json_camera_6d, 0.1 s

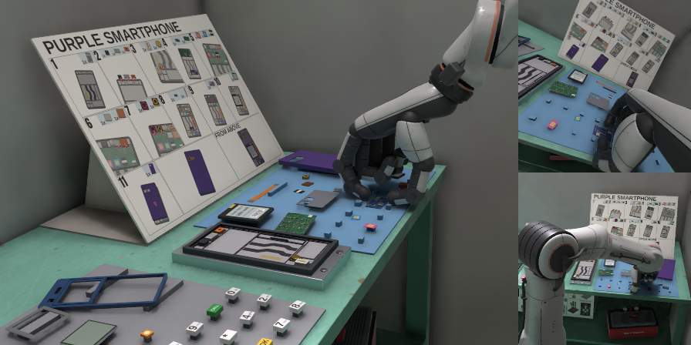R 182 48 940, -6 98 19, -81 -16 57, 13, tips 24 42 154, 25 91 157, 8 62 106, -14 57 94, -30 55 84. Base. Camera 1098, -5 -95 -30
{"arm": {"position": [0.182, 0.048, 0.940], "rotation": [-0.586, 0.115, -0.802, -0.808, -0.159, 0.568], "gripper": 0.013, "thumb": [0.024, 0.042, 0.154], "index": [0.025, 0.091, 0.157], "middle": [0.008, 0.062, 0.106], "ring": [-0.014, 0.057, 0.094], "little": [-0.030, 0.055, 0.084]}, "base": [0.000, 0.000, 0.000]}

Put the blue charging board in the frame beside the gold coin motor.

{"arm": {"position": [0.182, 0.050, 0.941], "rotation": [-0.587, 0.115, -0.802, -0.807, -0.159, 0.568], "gripper": 0.012, "thumb": [0.025, 0.044, 0.155], "index": [0.025, 0.090, 0.157], "middle": [0.008, 0.062, 0.106], "ring": [-0.014, 0.057, 0.094], "little": [-0.030, 0.055, 0.084]}, "base": [0.000, 0.000, 0.000]}
